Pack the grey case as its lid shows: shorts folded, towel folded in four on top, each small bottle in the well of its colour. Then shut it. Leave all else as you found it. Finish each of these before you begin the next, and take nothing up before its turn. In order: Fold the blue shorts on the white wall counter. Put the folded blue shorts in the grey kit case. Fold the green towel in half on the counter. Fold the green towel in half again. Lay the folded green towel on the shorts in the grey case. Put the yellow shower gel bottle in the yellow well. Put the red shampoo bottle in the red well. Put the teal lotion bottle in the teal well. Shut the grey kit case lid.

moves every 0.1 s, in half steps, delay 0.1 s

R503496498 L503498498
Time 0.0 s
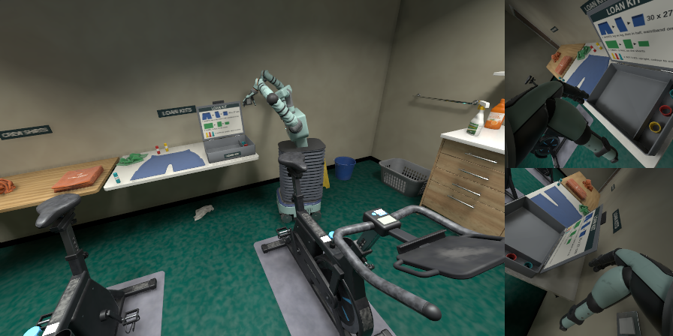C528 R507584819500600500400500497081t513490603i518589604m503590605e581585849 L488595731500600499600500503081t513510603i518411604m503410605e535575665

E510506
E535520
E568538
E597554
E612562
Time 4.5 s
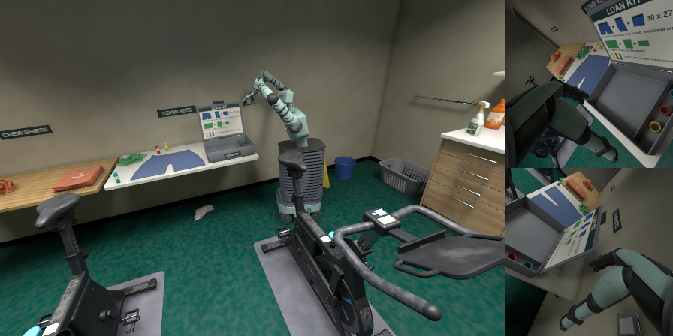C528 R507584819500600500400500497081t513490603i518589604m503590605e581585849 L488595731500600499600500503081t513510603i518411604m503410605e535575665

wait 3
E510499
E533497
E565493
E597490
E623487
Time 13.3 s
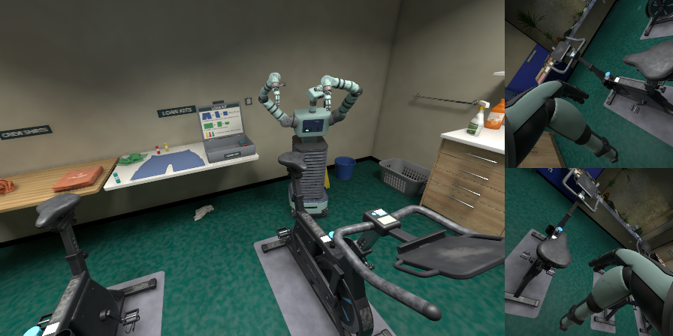C528 R545584666500600500495500400081t513490603i518589604m503590605e521585743 L631595641501600500505500600081t513510603i518411604m503410605e701575682

B497500517
B498501517
B498501517
B497501516
B497501516
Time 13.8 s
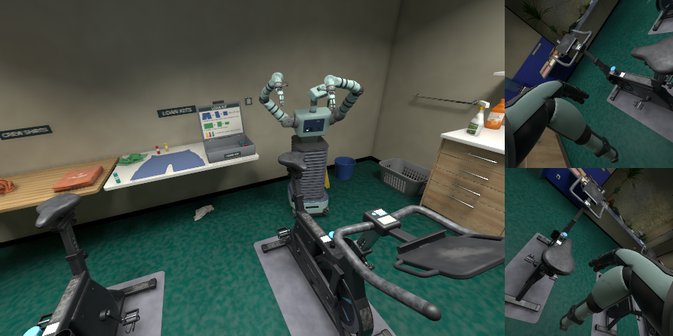C528 R551584662500600500501500400081t513490603i518589604m503590605e522585737 L639595642501600500499500600081t513510603i518411604m503410605e706575688

B497501516
B497500515
B498500514
B498501513
B498501512
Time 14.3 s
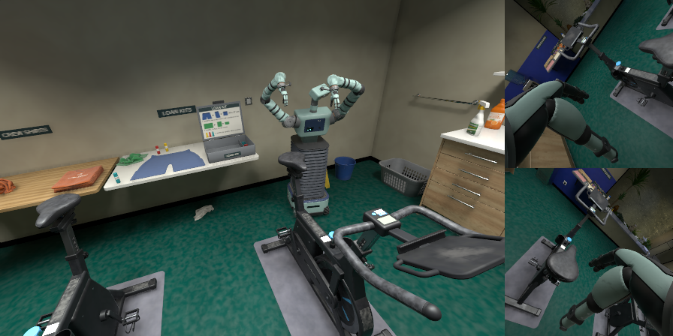C528 R557584659500600500507500400081t513490603i518589604m503590605e524585732 L646595645501600500493500600081t513510603i518411604m503410605e710575694

B498500510
B498500509
B499501508
B499501507
B499500506
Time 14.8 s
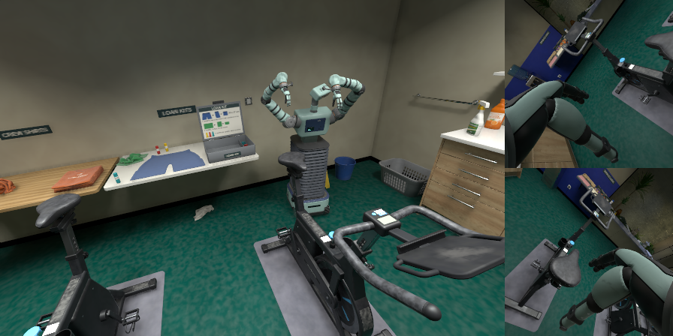C528 R561584657500600500511500401081t513490603i518589604m503590605e526585728 L650595646501600500489500599081t513510603i518411604m503410605e713575699

B499500504
B500500502
hold
hold
hold
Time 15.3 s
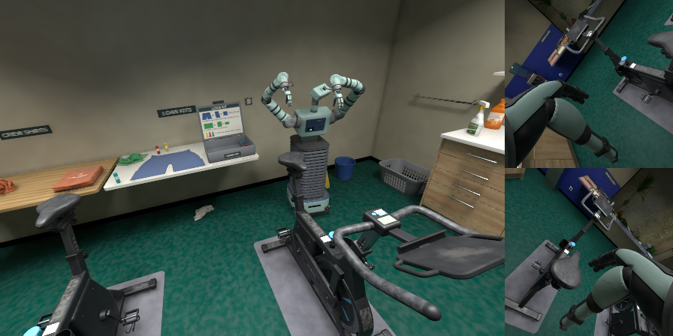C528 R563584656500600500512500401081t513490603i518589604m503590605e526585727 L652595647501600500488500599081t513510603i518411604m503410605e714575700

hold
hold
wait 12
E499501
E484515
E455540
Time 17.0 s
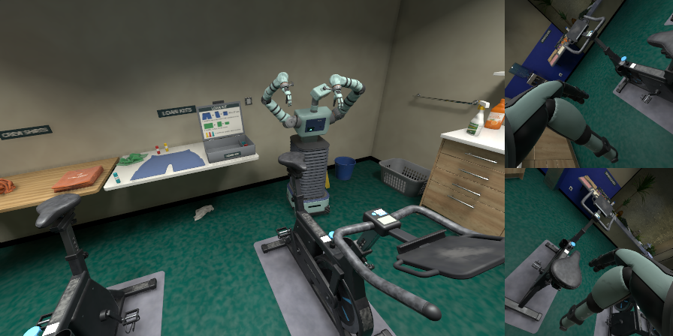C528 R563584656500600500512500401081t513490603i518589604m503590605e526585727 L652595647501600500488500599081t513510603i518411604m503410605e714575700

E423570
E400591
E394597
E408584
E439556
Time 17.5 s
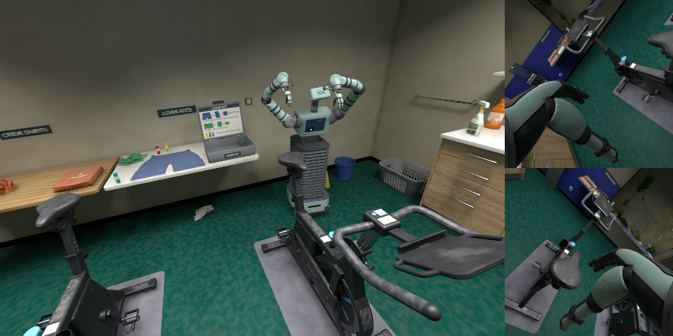C528 R563584656500600500512500401081t513490603i518589604m503590605e526585727 L652595646501600500488500599081t513510603i518411604m503410605e714575700

hold
hold
hold
hold
hold
hold
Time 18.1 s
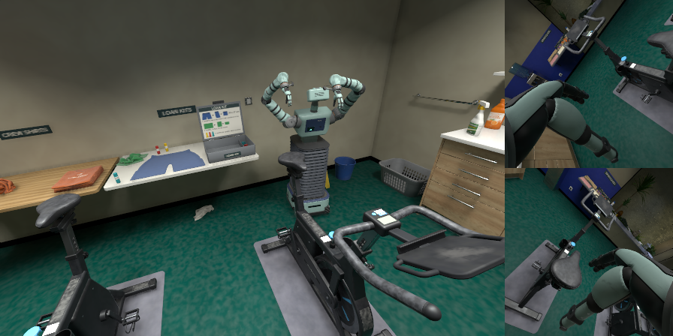C528 R563584656500600500512500401081t513490603i518589604m503590605e526585727 L652595646501600500488500599081t513510603i518411604m503410605e714575700

E500499
E492486
E477458
E460425
E446400
E441390
E446400
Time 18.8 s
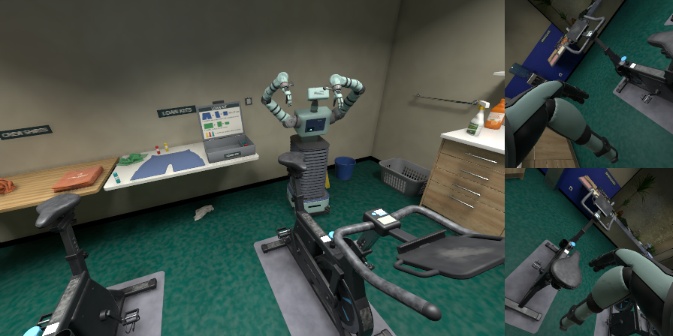C528 R563584656500600500512500401081t513490603i518589604m503590605e526585727 L652595646501600500488500599081t513510603i518411604m503410605e714575700

E461428
hold
hold
hold
hold
